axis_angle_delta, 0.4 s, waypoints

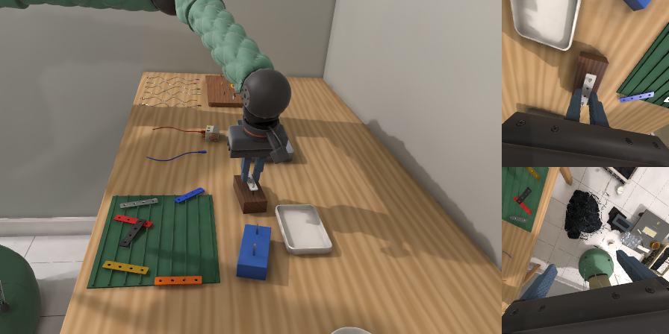R 641 17 268, 0 0 -100, 0 -100 0, 110. L 905 470 60, -22 15 -96, -57 -82 0, 15. Camera 1376 -110 498, -55 68 -49, 74 66 8

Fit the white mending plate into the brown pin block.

right position: 0.0 0.0 0.0; rotation: 0.80 -0.59 -0.07 0.1
left position: 0.1 0.0 -1.5; rotation: -0.41 0.91 0.04 0.1; gripper: 0.0
